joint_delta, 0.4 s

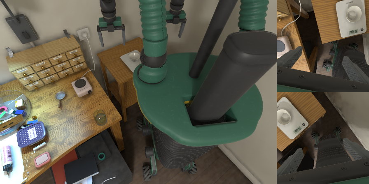R joints -20 17 17 112 -6 52 40, 383 24 1015, 0 0 -100, 0 -100 0, 110. L joints 28 5 -5 125 1 50 -33, 336 371 1020, 0 0 -100, 0 -100 0, 110. Torso joints 653. Base. Camera -409 332 1580, 57 -9 -82, -13 -99 2

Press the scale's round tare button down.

R503496500505502498495500 L497495502504498500505500 B474465584
